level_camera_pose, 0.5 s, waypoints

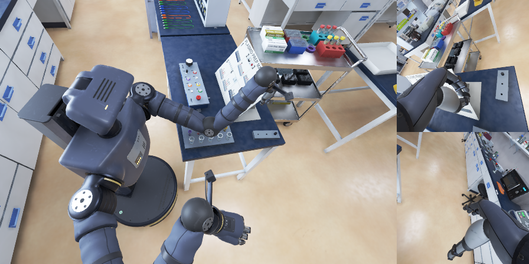R 144 629 37, 0 100 0, 98 0 -18, 96, tips 15 -12 123, 21 106 124, 4 106 125, -13 107 122, -28 104 102. L 363 610 541, 0 100 -1, -72 0 -69, 5, tips 15 -35 124, 24 -56 125, 6 -54 125, -10 -43 56, -22 -42 51. Base. Camera 1663, 8 86 51, 100 -9 0
R536657259500600500598500482096t500500500i500500500m500500500r500500500l500500500 L591653385500600499428500431005t500500500i500500500m500500500r500500500l500500500 B500500500

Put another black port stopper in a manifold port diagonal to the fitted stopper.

L555653410500600500428500431000t501490497i499507498m500504498
